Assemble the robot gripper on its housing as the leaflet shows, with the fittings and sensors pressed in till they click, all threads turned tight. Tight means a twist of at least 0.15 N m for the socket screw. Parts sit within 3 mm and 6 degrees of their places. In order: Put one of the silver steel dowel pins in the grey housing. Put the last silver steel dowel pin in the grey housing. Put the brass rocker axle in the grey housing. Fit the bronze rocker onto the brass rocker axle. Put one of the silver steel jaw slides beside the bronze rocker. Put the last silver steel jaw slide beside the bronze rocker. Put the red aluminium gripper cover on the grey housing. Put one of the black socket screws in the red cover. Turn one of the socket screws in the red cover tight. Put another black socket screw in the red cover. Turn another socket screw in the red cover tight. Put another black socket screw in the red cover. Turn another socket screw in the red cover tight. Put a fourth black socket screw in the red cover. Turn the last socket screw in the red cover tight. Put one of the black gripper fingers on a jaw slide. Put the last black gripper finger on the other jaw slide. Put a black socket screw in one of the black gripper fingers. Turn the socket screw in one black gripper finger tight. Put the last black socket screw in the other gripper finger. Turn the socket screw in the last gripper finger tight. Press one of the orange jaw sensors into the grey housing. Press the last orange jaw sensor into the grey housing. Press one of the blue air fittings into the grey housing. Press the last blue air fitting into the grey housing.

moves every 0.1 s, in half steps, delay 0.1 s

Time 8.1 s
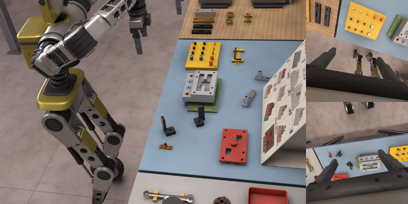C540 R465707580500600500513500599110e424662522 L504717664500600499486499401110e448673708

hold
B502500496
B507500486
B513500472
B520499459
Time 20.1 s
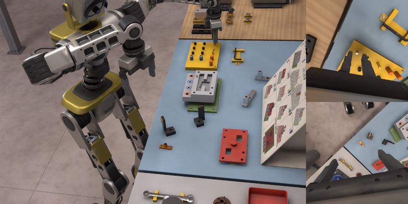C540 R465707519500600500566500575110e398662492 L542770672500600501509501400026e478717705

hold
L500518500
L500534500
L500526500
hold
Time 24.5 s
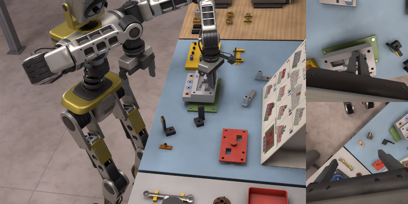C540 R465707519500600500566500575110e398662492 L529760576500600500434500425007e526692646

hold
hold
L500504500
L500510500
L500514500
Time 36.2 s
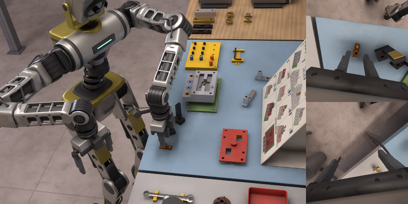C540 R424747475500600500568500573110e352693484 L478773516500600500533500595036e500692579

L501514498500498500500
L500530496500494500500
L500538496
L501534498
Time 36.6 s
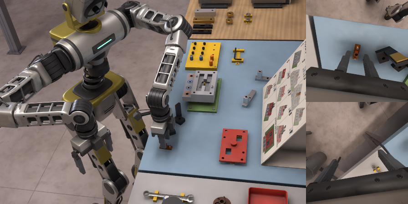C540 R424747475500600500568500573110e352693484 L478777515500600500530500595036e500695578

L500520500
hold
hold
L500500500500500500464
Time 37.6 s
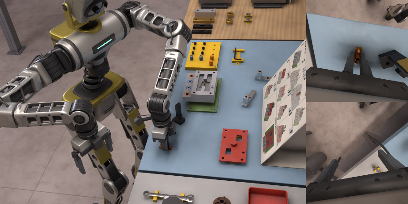C540 R424747475500600500568500573110e352693484 L478780515500600500530500595015e499696577

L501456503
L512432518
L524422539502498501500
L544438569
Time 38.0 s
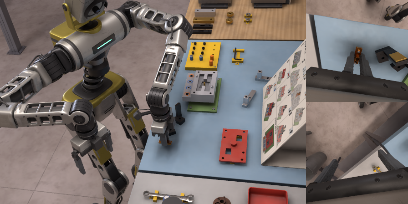C540 R424747475500600500568500573110e352693484 L480770518501600500530500595015e503688583

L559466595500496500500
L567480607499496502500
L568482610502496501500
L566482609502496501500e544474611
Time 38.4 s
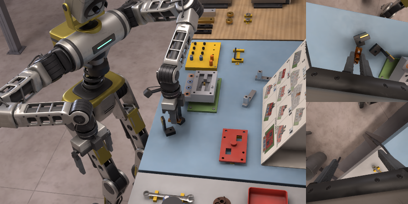C540 R424747475500600500568500573110e352693484 L492762538500600499528501596015e517680604

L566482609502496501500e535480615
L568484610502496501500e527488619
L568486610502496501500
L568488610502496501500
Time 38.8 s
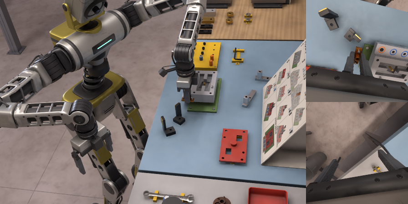C540 R424747475500600500568500573110e352693484 L506758561500600499525501597015e523677630

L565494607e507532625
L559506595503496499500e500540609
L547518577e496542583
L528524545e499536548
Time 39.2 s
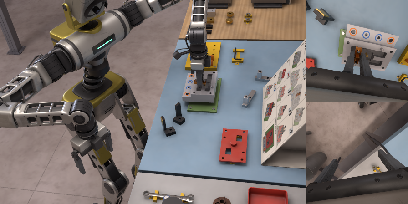C540 R424747475500600500568500573110e352693484 L519758582500600499522501598015e523684653

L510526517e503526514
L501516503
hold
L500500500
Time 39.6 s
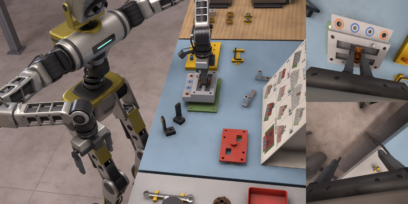C540 R424747475500600500568500573110e352693484 L522762586500600500522500598015e523688655

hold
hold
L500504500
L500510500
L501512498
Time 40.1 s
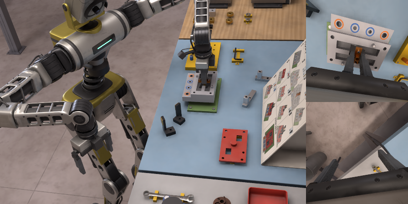C540 R424747475500600500568500573110e352693484 L522763586500600500522500598015e524688655

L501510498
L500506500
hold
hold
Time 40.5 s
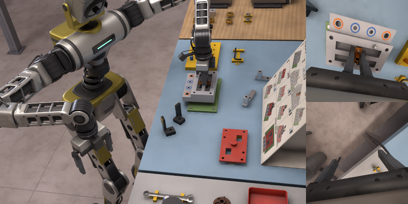C540 R424747475500600500568500573110e352693484 L522764586500600500522500598015e524689655

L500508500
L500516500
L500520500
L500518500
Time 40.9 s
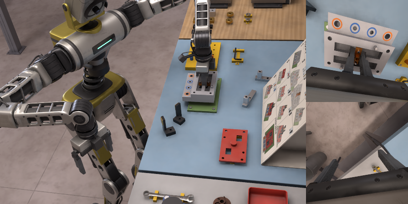C540 R424747475500600500568500573110e352693484 L522767586500600500522500598015e524690654

L500512500
L500504500500500500510
L500502500500500500505
hold
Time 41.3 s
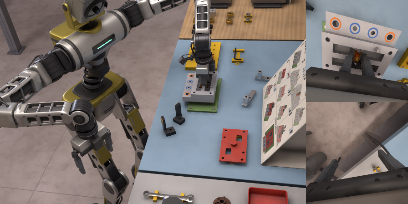C540 R424747475500600500568500573110e352693484 L522769586500600500522500598021e524690654

hold
hold
hold
L500484500
L500466500
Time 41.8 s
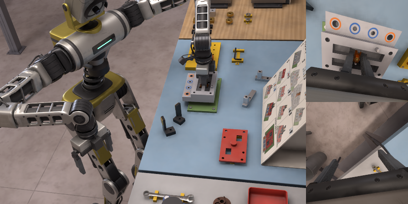C540 R424747475500600500568500573110e352693484 L522768586500600500522500598020e524690654

L503448499499502502500
L512442492499504502520
L546458474500510500500
L581480454500520500500e509488449
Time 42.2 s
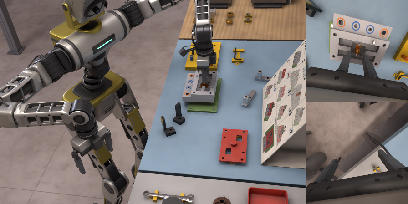C540 R424747475500600500568500573110e352693484 L526757583500600500526500597040e524687654

L600498445502524501500e512494433
L603508444500524500500
L600516445500526500500
L599520447499524497500
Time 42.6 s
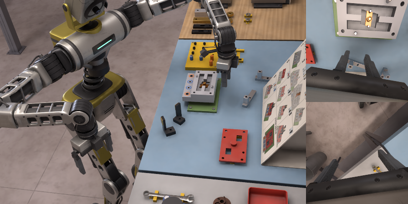C540 R424747475500600500568500573110e352693484 L548758571499600500543500590040e526688638

L583530455499520497500
L560538467499514497500
L531536483499508497500
L511528494
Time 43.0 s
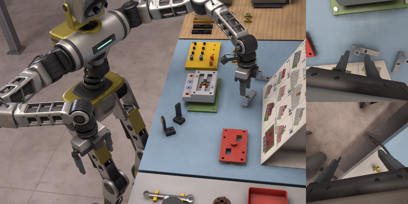C540 R424747475500600500568500573110e352693484 L561765564500600500553500585040e527694626

hold
L500504500500500500500
hold
hold
L499518502500502500500
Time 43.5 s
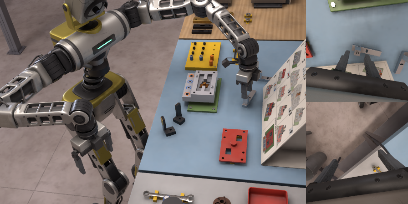C540 R424747475500600500568500573110e352693484 L561767564500600500553500585040e527695625

L501536503
L501544503500502500500
L500538500
L500524500
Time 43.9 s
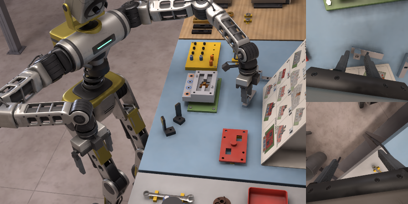C540 R424747475500600500568500573110e352693484 L561774565500600500554500584040e527699625

hold
hold
L500500500500500500460
hold
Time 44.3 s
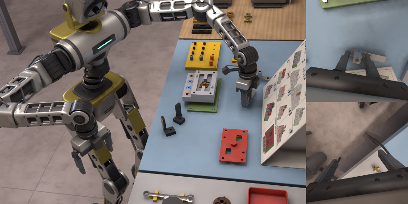C540 R424747475500600500568500573110e352693484 L561776564500600500554500584040e527700624

hold
hold
hold
hold
L500478500
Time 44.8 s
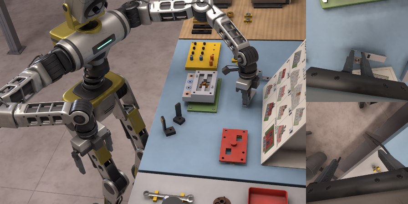C540 R424747475500600500568500573110e352693484 L561776564500600500554500584018e527700624

L497454501
L483422504500496500500e498452519
L463402510500492500500
L439402519500486500500
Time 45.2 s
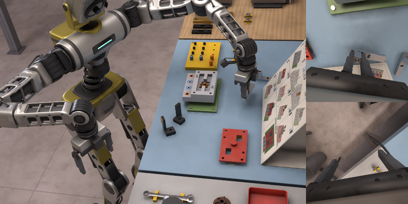C540 R424747475500600500568500573110e352693484 L557761565500600500551500586018e527691629

L416420527500482500500
L397448532502478501500
L385472535502474501500
L377486536502472501500
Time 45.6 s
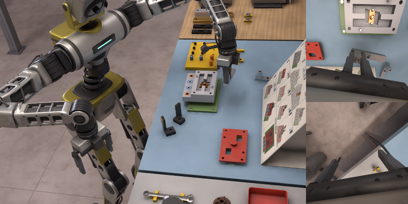C540 R424747475500600500568500573110e352693484 L537749572500600500537500593018e525683642

L382492536502474501500e490482539
L407516529500480500500e494492524
L439540519499488502500e500506511
L472544510501494503500
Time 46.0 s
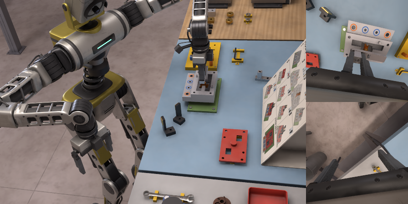C540 R424747475500600500568500573110e352693484 L517752578500600499523501597018e524682648

L490532502
L498514499
hold
L500498500
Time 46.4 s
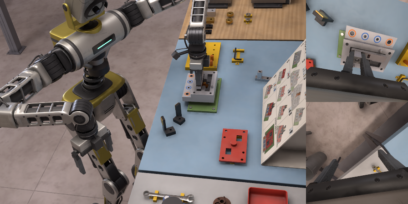C540 R424747475500600500568500573110e352693484 L516757578500600500522500598018e524684648

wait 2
L500504500
L500508500
L500510500
L500510500
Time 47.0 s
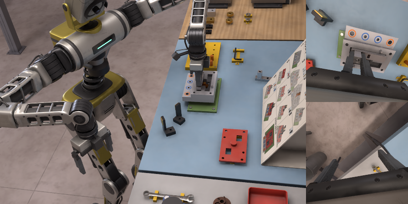C540 R424747475500600500568500573110e352693484 L516758578500600500522500598018e524684647

hold
hold
hold
L500504500
L500510500
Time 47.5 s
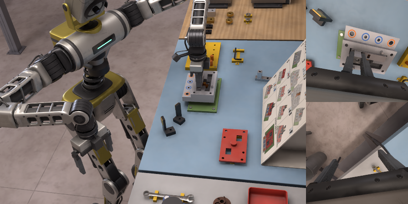C540 R424747475500600500568500573110e352693484 L516759578500600500522500598018e525685647

L499508502
hold
L500498500
hold
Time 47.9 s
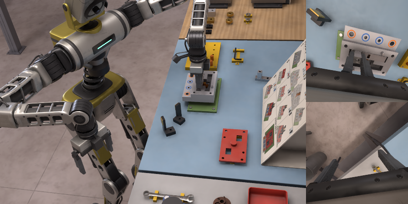C540 R424747475500600500568500573110e352693484 L516761578500600500522500598018e525685647

hold
L500502500
L500504500
L500504500
L500502500500500500510
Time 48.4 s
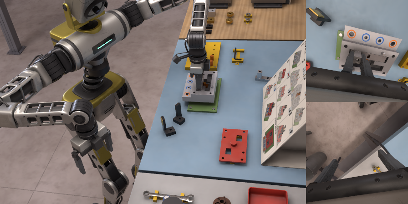C540 R424747475500600500568500573110e352693484 L516762578500600500522500598018e525686647

hold
hold
hold
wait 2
L500478500
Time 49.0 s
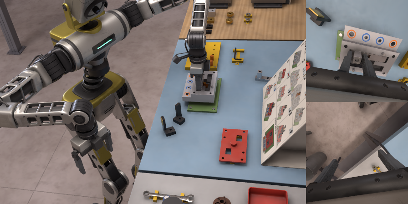C540 R424747475500600500568500573110e352693484 L516762578500600500522500598028e525686647

L502454501500502500500
L519432506500514500500
L543428517500530500512
L578462527500556500500
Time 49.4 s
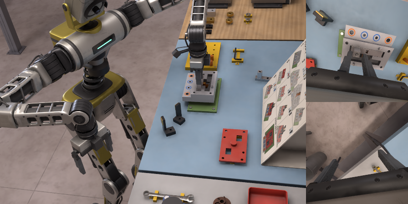C540 R424747475500600500568500573110e352693484 L519751579500600500529500596028e523683651

L607504540502578501500e497520531
L620528546502588501500e501536527
L619528543500590500500e504536517
L617528542500588500500e504528506
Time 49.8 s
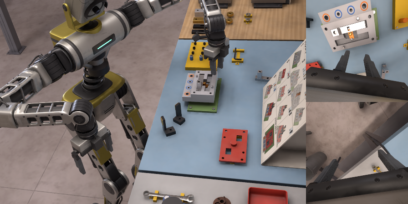C540 R424747475500600500568500573110e352693484 L541751588499600500576501565040e523689657

L617526542500588500500
L615528541499586497500
L613526541499584497500
L604530537501578498500
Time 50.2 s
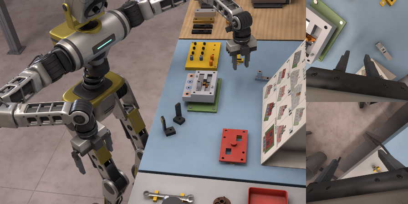C540 R424747475500600500568500573110e352693484 L566757597499600500600501507040e525694654

L591538531501568498500
L563542521501546498500
L529536508501522498500
L506522501
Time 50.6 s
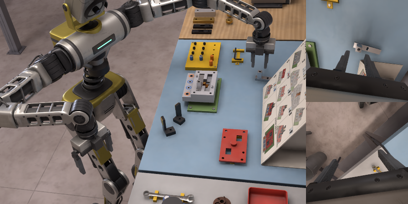C540 R424747475500600500568500573110e352693484 L582765603499600500594501466040e527699647

L501510498
hold
hold
L500502500
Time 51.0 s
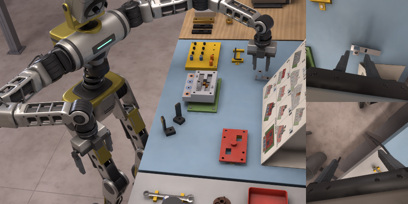C540 R424747475500600500568500573110e352693484 L583767603500600500594500465040e527699646

L497516501
L497534503
L498542504
L501538503
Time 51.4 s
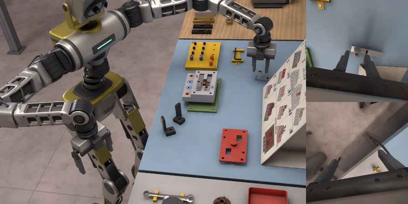C540 R424747475500600500568500573110e352693484 L582772603500600501594500465040e527702646

L500522500
hold
L500500500
L500500500498500499460
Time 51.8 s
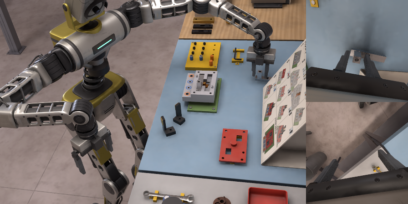C540 R424747475500600500568500573110e352693484 L582776603500600501594500465040e527703646

hold
hold
hold
hold
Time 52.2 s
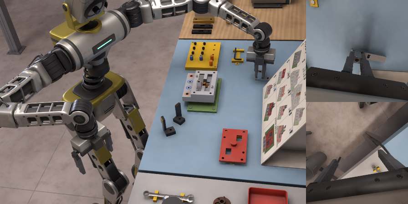C540 R424747475500600500568500573110e352693484 L582776603500600500594500465018e527703646

hold
L500480500
L498456499500502500500
L486424496500510500500
L468408493500524500500e491456531
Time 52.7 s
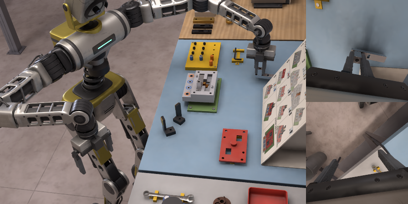C540 R424747475500600500568500573110e352693484 L581767603500600500592500462018e527699649

L434418487500550500500e486460546
L403440482502572501500e482474556
L389450480501584503500e481484553
L385450478499586502500e483486543
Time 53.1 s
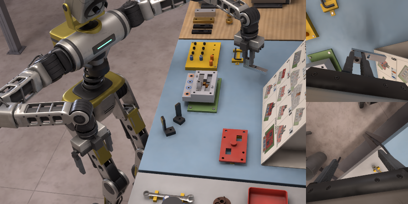C540 R424747475500600500568500573110e352693484 L563753600500600500564500423018e523693659

L385452478499586502500e486488533
L385452478499586502500
L386454477499586502500
L393464480499580502500
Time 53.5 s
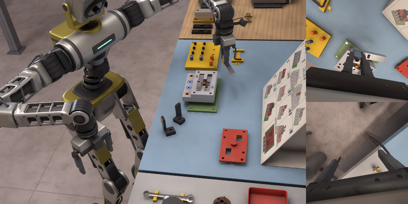C540 R424747475500600500568500573110e352693484 L538743595500600500506500400018e521691665

L426502485502556501500
L460542491500530500500
L485564495499512502500
L496564500e502514501
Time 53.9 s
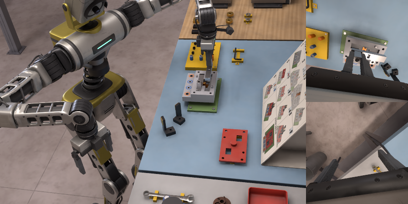C540 R424747475500600500568500573110e352693484 L528749593500600500478500402018e521693665

L500548500
L500528500
L500512500
hold
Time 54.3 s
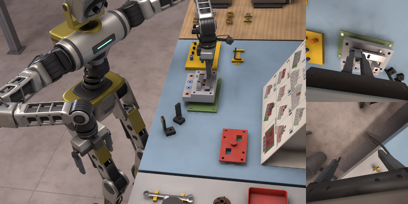C540 R424747475500600500568500573110e352693484 L528757593500600500478500403018e521694664

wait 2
L500504500
L500508500
L498510499
L498508499
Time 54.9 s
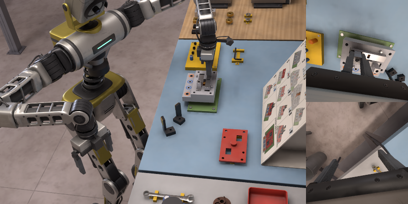C540 R424747475500600500568500573110e352693484 L528758593500600500478500402018e521695665

L499508502
hold
hold
L499504502
L500502500
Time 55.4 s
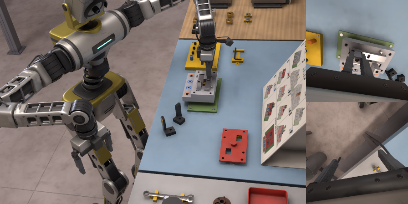C540 R424747475500600500568500573110e352693484 L528758593501600499478500402018e521695665

hold
hold
L501500503
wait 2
L498500504
hold
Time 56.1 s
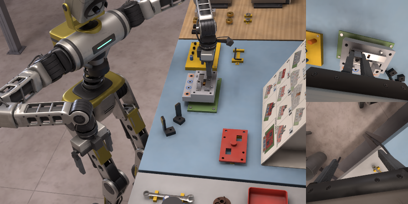C540 R424747475500600500568500573110e352693484 L528758593500600499478500402018e521695665

L497500501
hold
L498498495
L500498496
